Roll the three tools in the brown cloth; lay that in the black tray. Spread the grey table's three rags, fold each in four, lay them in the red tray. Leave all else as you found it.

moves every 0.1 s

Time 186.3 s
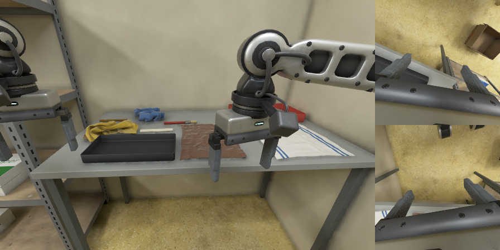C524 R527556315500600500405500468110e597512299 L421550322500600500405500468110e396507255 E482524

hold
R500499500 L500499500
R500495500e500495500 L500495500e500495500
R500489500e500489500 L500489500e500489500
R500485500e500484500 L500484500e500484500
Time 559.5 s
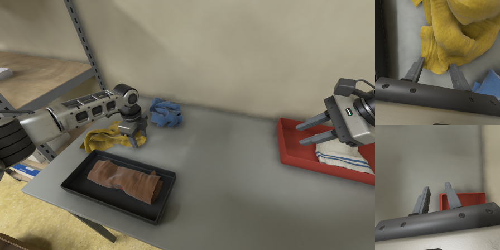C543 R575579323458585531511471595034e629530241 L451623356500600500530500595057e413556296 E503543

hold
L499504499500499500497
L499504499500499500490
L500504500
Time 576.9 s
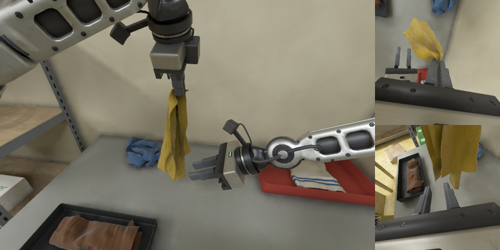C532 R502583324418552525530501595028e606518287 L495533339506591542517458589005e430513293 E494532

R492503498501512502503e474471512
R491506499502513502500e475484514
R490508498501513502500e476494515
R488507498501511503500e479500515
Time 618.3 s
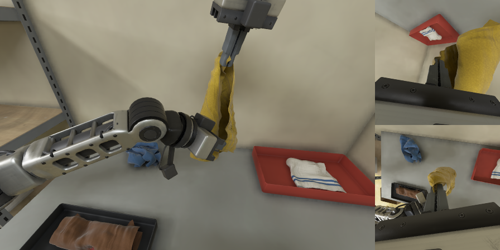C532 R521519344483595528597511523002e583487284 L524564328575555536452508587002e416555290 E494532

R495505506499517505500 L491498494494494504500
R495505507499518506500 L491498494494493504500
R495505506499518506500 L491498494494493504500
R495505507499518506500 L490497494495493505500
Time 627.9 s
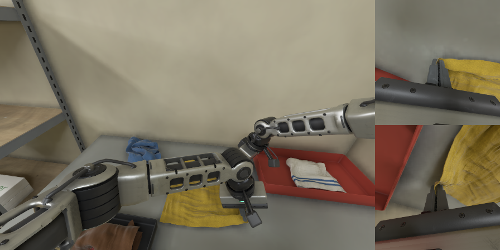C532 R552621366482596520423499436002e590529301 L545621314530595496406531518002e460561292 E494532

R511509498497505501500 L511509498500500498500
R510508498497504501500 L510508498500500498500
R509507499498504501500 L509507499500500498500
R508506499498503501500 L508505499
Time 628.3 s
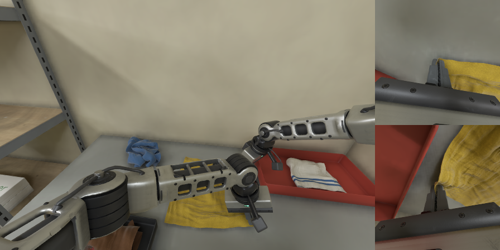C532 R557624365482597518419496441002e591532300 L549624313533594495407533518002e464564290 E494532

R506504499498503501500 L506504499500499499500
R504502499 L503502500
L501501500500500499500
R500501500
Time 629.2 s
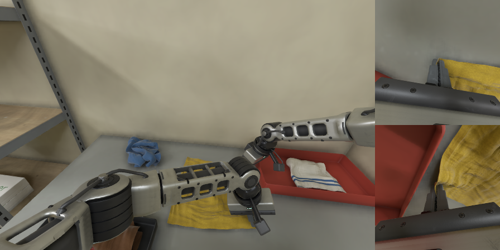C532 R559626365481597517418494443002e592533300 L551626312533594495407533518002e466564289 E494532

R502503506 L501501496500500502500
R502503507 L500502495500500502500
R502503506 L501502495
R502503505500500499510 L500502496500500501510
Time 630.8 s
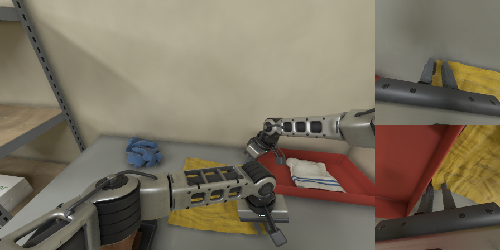C532 R562624371481597517419494442025e590536301 L555624307530595496407531519026e470564288 E494532

R498481498501497499500 L498481502504504501500
R497478498501497499505 L497478503505506501504e495485507
R497478498502496499500 L496479504505507501500e496484507
R498482497502495499500 L495482505505508502500
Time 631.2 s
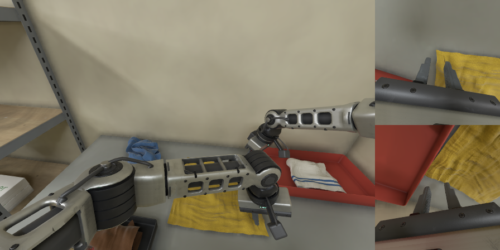C532 R561615370482597518422497438031e592530300 L553615309529596500408527529030e468558291 E494532

R498488496502495499500 L494487505505508502500
R498492495501495499504 L493491506505509501504
R498494494501494499500 L490494508505510501500
R498494493501493498500e507498495 L487494509505511502500
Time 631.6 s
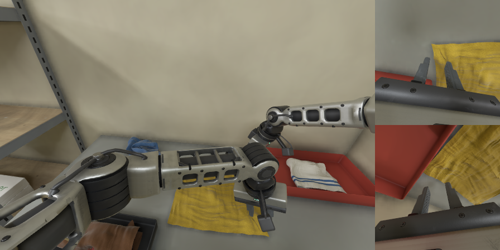C532 R561612368482597519427500431035e595527298 L550611312527596504413523544034e465555292 E494532

R498494492501493498500e508498494 L484494510505512502500
R497494491501493498503e508498494 L482495511506513502504
R497495490502492498500e509497493 L480495512506514502500
R497496489502492498500e509498493 L479496512506515503500
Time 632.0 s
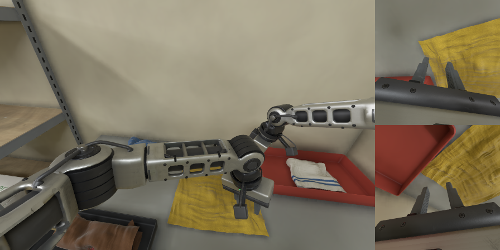C532 R560609364483597519435504424038e598526295 L542609316525597507423516562038e459552295 E494532

R498496488502491497500e509498493 L477495513506515503500
R497496487501491497503e509500493 L475496514506516503500
R497496487501491497500 L474496515506517503500
R497496486501491497500 L474496516506517503503
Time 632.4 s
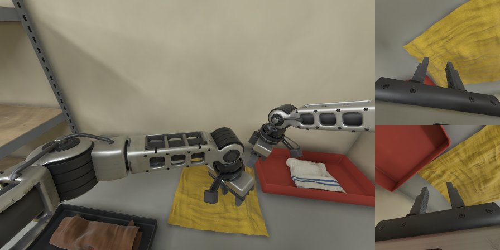C532 R558607358485597519446508416041e602525292 L531607322523597510440506579038e451550296 E494532

R497496486501491498500 L473497516506516503500
R497497486501491498500 L473497515506516504500
R498498486501491497500e508501493 L473497515506517504500
R498497486501491497503e509503492 L473497515505517504500
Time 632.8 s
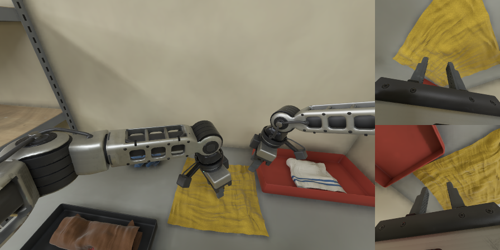C532 R557606352486597519458512410041e605524289 L520606329521597513461496592041e442548297 E494532

R497497486501492497500e508503493 L473498515505516504500
R497497487501492497500e507503494 L473498515505515504503
R498498488501492498500e506501494 L475497514505515503500
R498499488501492498500 L476498513504515503500
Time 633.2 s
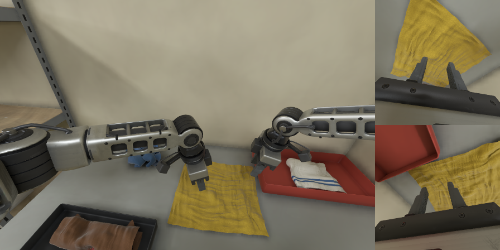C532 R556605347487597519470515406044e608525287 L509605335519597516483488598044e434545296 E494532

R497498488501493498500 L478498513504513503500
R497497489501494498503 L479498512504512503500
R499498491501494498500e504502496 L481498510504511503500
R499499492500494498500e503502497 L483498509503510503503
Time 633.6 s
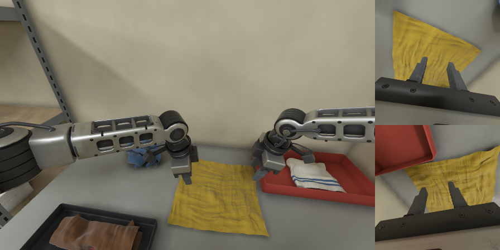C532 R556604343488597520479517404047e610525285 L500604339518597518501482598044e427544295 E494532

R499499493500495498500e502501498 L486498508502509503500
R499498494500497499500 L489499507502507502500
R499499496500498500500 L494499504
hold
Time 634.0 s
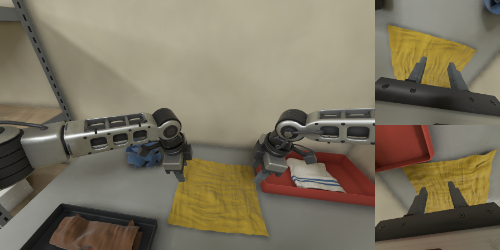C532 R555603340489597519484517403047e611525284 L496603342517597519509480597047e425544295 E494532

L500500500500500500500
hold
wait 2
R499508500498500498500 L501507503498501502500
R499516499495500497500 L502515506495501505500
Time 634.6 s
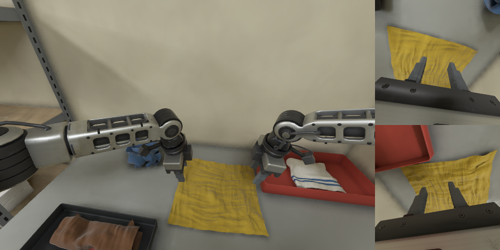C532 R555606340490598517484515402047e610525285 L496605343515597516511482598047e426544295 E494532

R499522498493500496500 L504522508493501507500
R498524498492500495500 L504525509492501508500
R498526498491500495500 L504527508492502507500
R498526498492500496500 L503526508493502507500
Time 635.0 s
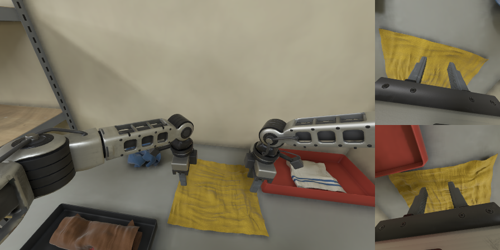C532 R554616340497600505485504401047e604528291 L498616346505600504514495599047e440548297 E494532

R499523498494500497500 L502523506495501506500
R499518499496500497500 L502518504497501504500
R500514500 L500514502
R500511500 L500512501
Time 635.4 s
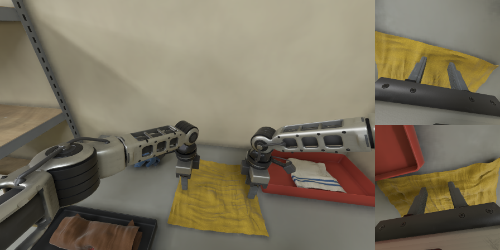C532 R554623339500600500485500401047e599532296 L498623347500600500515500599047e450552296 E494532

R500510500 L500510501
R500509500 L500508501
R500508500 L500507500
R500506500 L500507500
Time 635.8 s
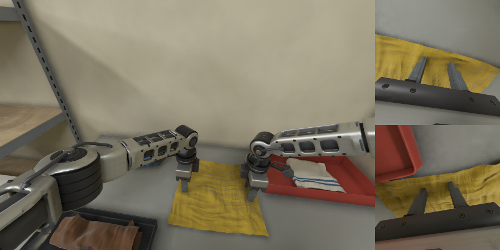C532 R554627339500600500485500401047e598534296 L498627348500600500515500599047e451555295 E494532

R500505500 L500506500
R500504500 L500504500
R500503500 L500502500e502497501
hold
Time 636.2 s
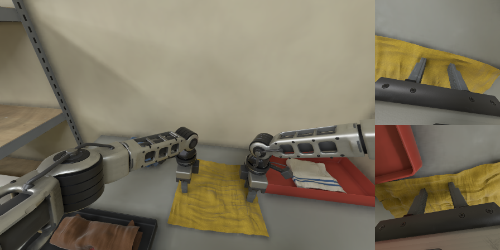C532 R554628339500600500485500401047e598535297 L498628348500600501515499599047e452555295 E494532

hold
hold
L500502500500499500500
R500502500500500500494 L501502500500499500493
hold
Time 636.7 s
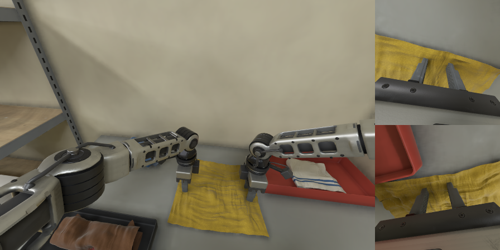C532 R554628339500600500485500401041e598535297 L498628348500600500515500599040e453555295 E494532

R500502500500500500495 L500502500500500500496
hold
R500502500500500500495 L500502500500500500495
hold
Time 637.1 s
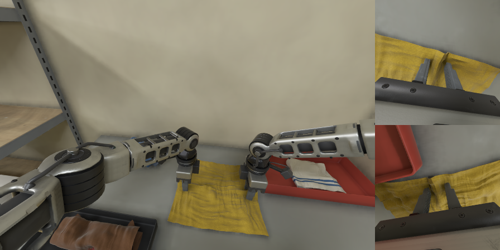C532 R554628339500600500485500401031e598535297 L498628348500600500515500599032e453555295 E494532

R500502500500500500495 L500501500500500500495
hold
R500502500500500500495 L500501501500500500495
hold
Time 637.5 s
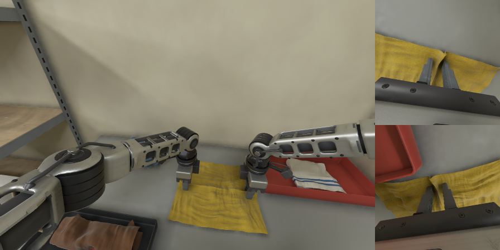C532 R554628339500600500485500401022e597535297 L498628348499600501515500599022e453555295 E494532

R500502500500500500495 L500501500500500499495
hold
R500502500500500500495 L500501500499500500495
hold
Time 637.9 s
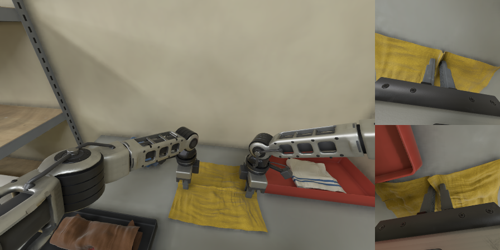C532 R554628339500600500485500401013e597535297 L498628348500600500515500599012e453555295 E494532

R500502499500500500496 L501501500500500500497
hold
R500501499499499500495 L500501500500500500495
hold
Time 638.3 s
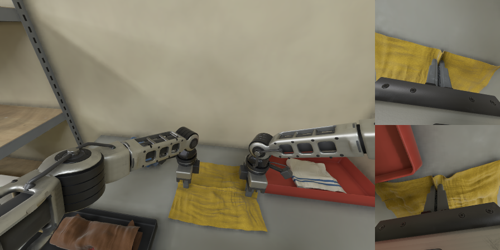C532 R554628339500600500486500401003e597535297 L498628348500600500515500599002e453555295 E494532

R500501500500500501500
hold
R500501500500500500500
hold
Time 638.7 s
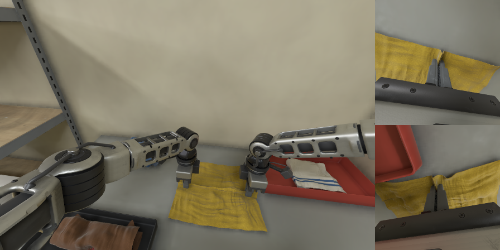C532 R554628339500600500485500401003e598535297 L498628348500600500515500599002e453555295 E494532

hold
hold
R500497500 L500497500
R500493500501501500500 L500492500501500500500
R500488501 L500488501
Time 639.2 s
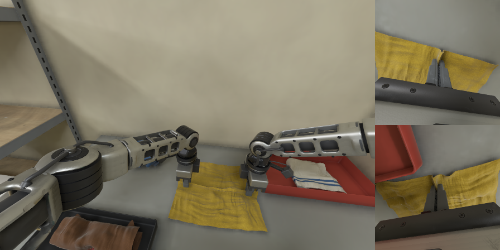C532 R554626339500600501485501401003e598534296 L498626347500600501515499599002e452554295 E494532

R500486501501500500500e502490498 L499486500501500500500
R499485501 L499484500501500500500
R499484500501500500500 L499484500501500500500
R500483500502500499500 L499484500501500499500
